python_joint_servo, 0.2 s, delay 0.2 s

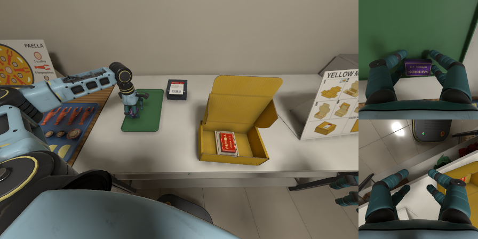R joints 111 107 -93 130 109 -100 -63, 298 -359 155, 0 24 -97, 0 97 24, 36, tips 19 -26 131, 19 26 131, -19 26 131, -19 -26 131. L joints 79 77 -86 102 86 -85 41, 445 390 33, 0 0 -100, -97 -26 0, 42, tips 18 29 132, 19 -29 131, -19 -35 132, -19 35 132. Torso joints 612. Base. Head 20 52. Camera 123 27 506, 58 22 -78, 35 -94 0
right.servo_j([1.930, 1.870, -1.624, 2.277, 1.907, -1.752, -1.093])
right.gripper.move(0.036)
right.move_thumb(0.019, -0.026, 0.131)
right.move_index(0.019, 0.026, 0.131)
right.move_middle(-0.019, 0.026, 0.131)
right.move_ring(-0.019, -0.026, 0.131)
left.servo_j([1.385, 1.337, -1.499, 1.786, 1.506, -1.475, 0.711])
left.gripper.move(0.042)
left.move_thumb(0.018, 0.029, 0.132)
left.move_index(0.019, -0.029, 0.131)
left.move_middle(-0.019, -0.035, 0.132)
left.move_ring(-0.019, 0.035, 0.132)
torso.move(0.612)
base.move(0.000, 0.000, 0.000)
head.move(0.356, 0.900)

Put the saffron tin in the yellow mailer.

right.servo_j([1.911, 1.867, -1.601, 2.275, 1.915, -1.752, -1.093])
right.gripper.move(0.037)
left.servo_j([1.611, 1.342, -1.473, 1.824, 1.615, -1.700, 0.705])
left.gripper.move(0.043)
left.move_middle(-0.019, 0.000, 0.121)
left.move_ring(-0.019, 0.001, 0.122)
torso.move(0.610)
